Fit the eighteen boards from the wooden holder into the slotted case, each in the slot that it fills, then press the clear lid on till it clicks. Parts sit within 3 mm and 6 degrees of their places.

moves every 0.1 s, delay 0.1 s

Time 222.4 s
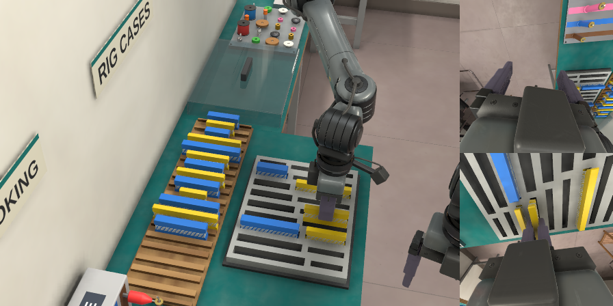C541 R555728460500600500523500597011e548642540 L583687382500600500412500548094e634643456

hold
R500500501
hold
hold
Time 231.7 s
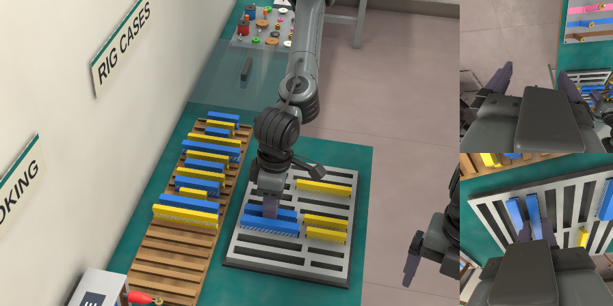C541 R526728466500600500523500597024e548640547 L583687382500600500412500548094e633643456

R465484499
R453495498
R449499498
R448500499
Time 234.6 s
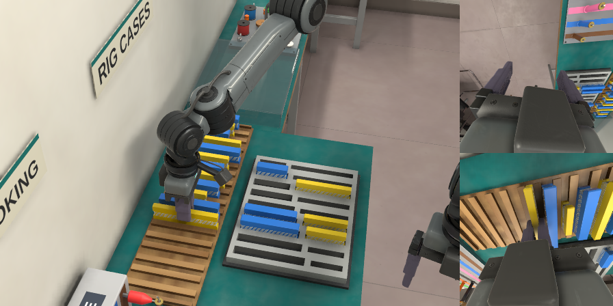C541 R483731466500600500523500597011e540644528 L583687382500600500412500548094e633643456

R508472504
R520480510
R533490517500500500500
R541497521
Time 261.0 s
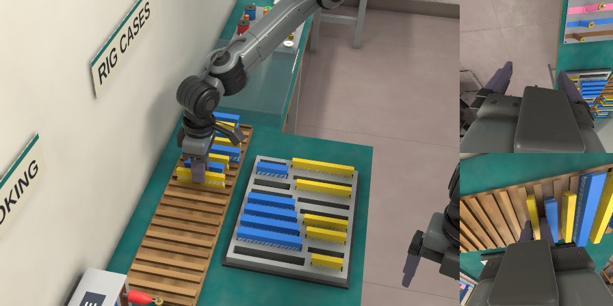C541 R490734496500600500523500597018e555639545 L583687382500600500412500548094e633643456

hold
R500500500500500500482
hold
hold
hold
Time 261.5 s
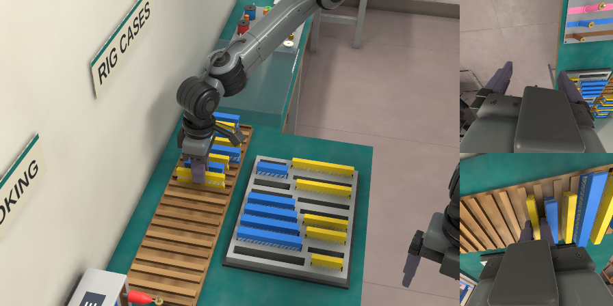C541 R490734496500600500523500597011e555639545 L583687382500600500412500548094e633643456

hold
hold
R500498500
R500490500
R501481500
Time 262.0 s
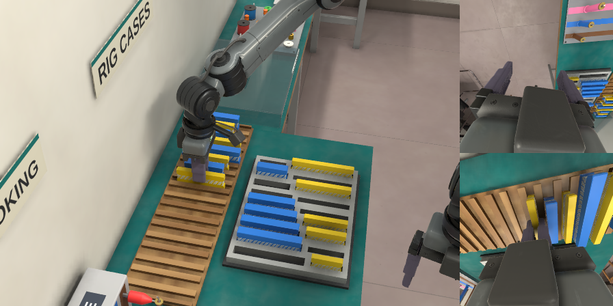C541 R490733496500600500523500597011e555639546 L583687382500600500412500548094e633643456

R503474499
R508473497
R521480494
R535490491
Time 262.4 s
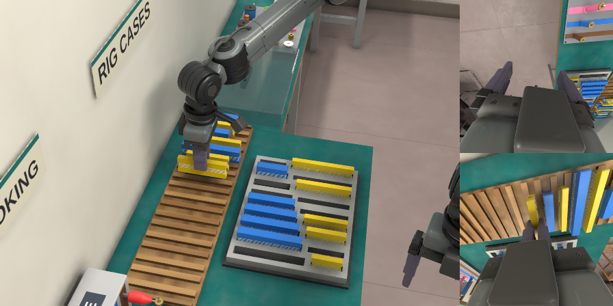C541 R492722495500600500523500597011e560637550 L583687382500600500412500548094e633643456

R542496489
R544499487
R544500487
R544500487
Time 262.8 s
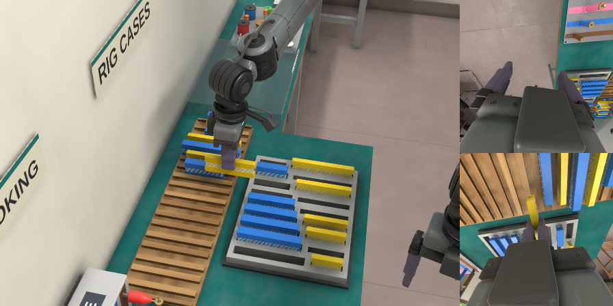C541 R511721490500600500523500597011e557633561 L583687382500600500412500548094e633643456

R544500487
R544500488
R544500488e478503503
R544500487e478505497
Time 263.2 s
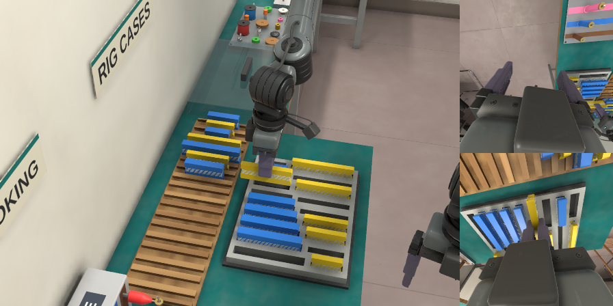C541 R530721484500600500523500597011e547634565 L583687382500600500412500548094e633643456

R544500487e481507491
R544501488e486509486
R539505489e495509484
R532510491e504507485
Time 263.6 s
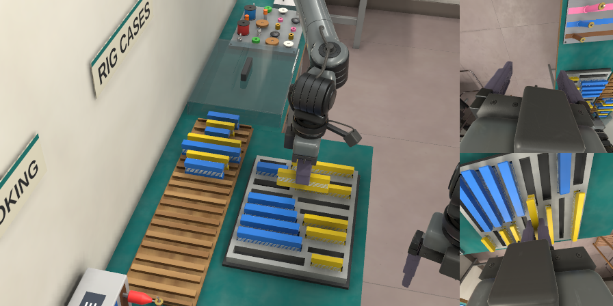C541 R549721479500600500523500597011e541637559 L583687382500600500412500548094e634643456

R520516494e512503489
R509518497
R502512500
hold
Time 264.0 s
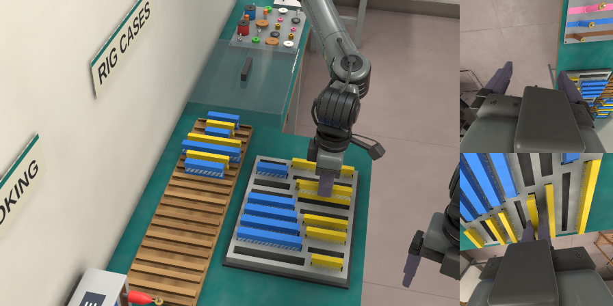C541 R556728477500600500523500597011e545638556 L583687382500600500412500548094e634643456

R500500500
hold
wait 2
R499500500
R499500499
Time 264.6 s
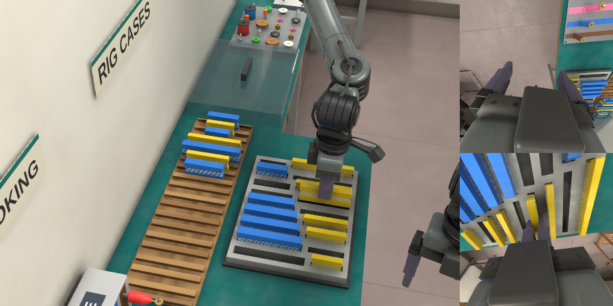C541 R556728477500600500523500597011e545638556 L583687382500600500412500548094e633643456

hold
hold
hold
R499501500
R499504500
